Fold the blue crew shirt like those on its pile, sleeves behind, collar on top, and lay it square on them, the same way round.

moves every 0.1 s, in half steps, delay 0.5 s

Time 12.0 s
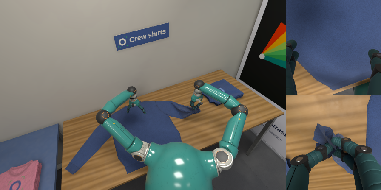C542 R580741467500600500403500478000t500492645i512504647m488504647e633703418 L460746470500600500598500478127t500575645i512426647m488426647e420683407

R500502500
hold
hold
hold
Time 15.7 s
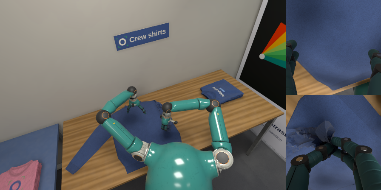C542 R515754428493600503456500410000t500492645i512504647m488503646e593702430 L460746470500600500598500478127t500575645i512426647m488426647e420683407

R458546472501486504500e457520500
R458544474501486504500
R456544474501486504500
R458546476501486504500
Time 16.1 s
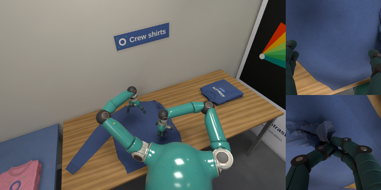C542 R507763423490599504466500406000t500492645i512504647m488503646e587706432 L460746470500600500598500478127t500575645i512426647m488426647e420683407

R463548477501486504500
R470546481500488502500
R477542486500492502500
R484534491
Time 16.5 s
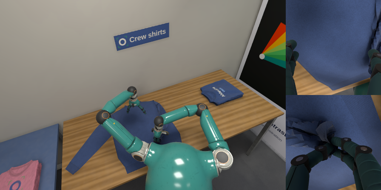C542 R498773418488599503477500403000t500492645i512504647m488503646e578711432 L460746470500600500598500478127t500575645i512426647m488426647e420683407

R491524494500496500500
R495512497500498500500
hold
hold
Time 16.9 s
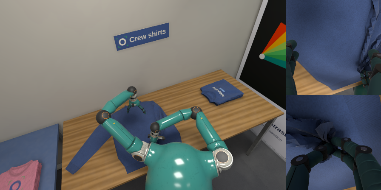C542 R490784413486599502487500401000t500492645i512504647m488503646e569717432 L460746470500600500598500478127t500575645i512426647m488426647e420683407

hold
hold
hold
Rt500531479i500476485m500476485
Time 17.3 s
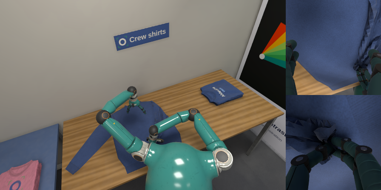C542 R487789411486599502490500401000t500492645i512504647m488503646e567721431 L460746470500600500598500478127t500575645i512426647m488426647e420683407

Rt500520487i500487491m500487491
Rt500496497i500508498m500509498
Rt500479501i500523500m500524501
Rt500475501i500526500m500527501
Rt500478502i500522501m500523501
Rt500491500i500510500m500510500
hold
Rt500501500m500499500
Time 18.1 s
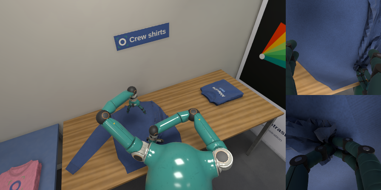C542 R487789411486599502490500401000t500491643i512507645m488507645e567721431 L460746470500600500598500478127t500575645i512426647m488426647e420683407

Ri500499500
hold
hold
hold
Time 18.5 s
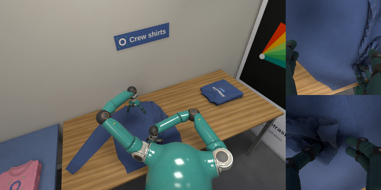C542 R487789411486599502490500401045t500469645i512531646m488530646e567721431 L460746470500600500598500478127t500575645i512426647m488426647e420683407

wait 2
R500496500
R500492500
R500488500
R500486500
R500484500
R500482500e502480498
R500486500e502482498
Re502494500
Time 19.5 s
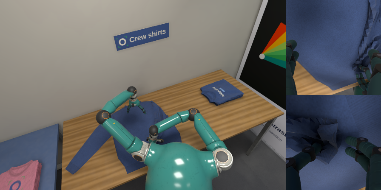C542 R487788411486599502490500401044t500469645i512530646m488530646e567720431 L460746470500600500598500478127t500575645i512426647m488426647e420683407

hold
hold
R504486501500504498500
R511470502499510496500
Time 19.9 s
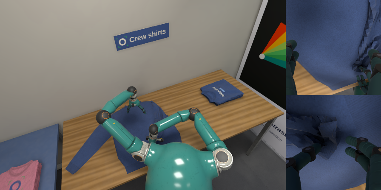C542 R487785411486599502490500401044t500469645i512530646m488530646e567718431 L460746470500600500598500478127t500575645i512426647m488426647e420683407

R519458504499516496500
R525452503499522496500
R536460505499528494500
R544474508497530495500
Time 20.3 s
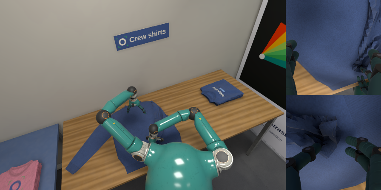C542 R487784411486599502490500401044t500469645i512530646m488530646e567717431 L460746470500600500598500478127t500575645i512426647m488426647e420683407

R549484511497532496500
R553486510497532496500
R557488511497532495500
R560490513497532495500e551480500
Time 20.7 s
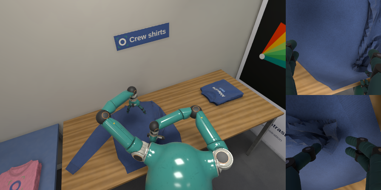C542 R491776412488599503479500402044t500469645i512530646m488530646e570712431 L460746470500600500598500478127t500575645i512426647m488426647e420683407

R560492513499532496500
R560494513499532496500
R560498515497532496500
R558500515497532496500
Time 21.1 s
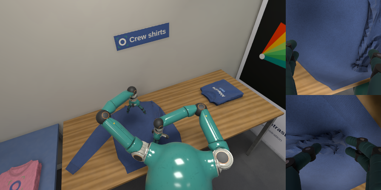C542 R502771414492600503456499410044t500469645i512530646m488530646e578708432 L460746470500600500598500478127t500575645i512426647m488426647e420683407

R558502513497532496500
R558506513497532496500
R558508515497534496500
R556510515498532498500e557498489
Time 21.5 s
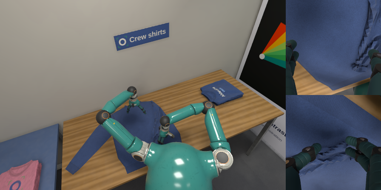C542 R515769416496600504436500423044t500469645i512530646m488530646e590705431 L460746470500600500598500478127t500575645i512426647m488426647e420683407

R552512514498528498500
R545512511498524498500
R534510510498520498500
R522506508498514498500
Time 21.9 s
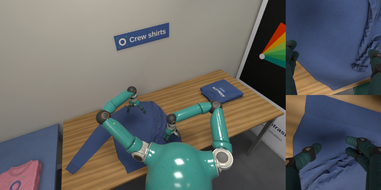C542 R527770419498600502419500441044t500469645i512530646m488530646e602705431 L460746470500600500598500478127t500575645i512426647m488426647e420683407

R511504504
R504500501500502500500
hold
hold
